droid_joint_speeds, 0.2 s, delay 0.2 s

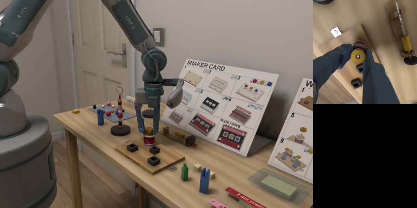R joints 13 30 116 1 33 102, 504 -104 865, 1 0 -100, 90 -43 1, 28. Torso joints 148. Base. Camera 177 -872 1245, 38 87 -32, 92 -40 2

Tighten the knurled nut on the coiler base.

[0.04, -0.05, 0.09, 0.04, -0.06, 1.93, 1.00, 0.000, 0.000, 0.000, 0.00]
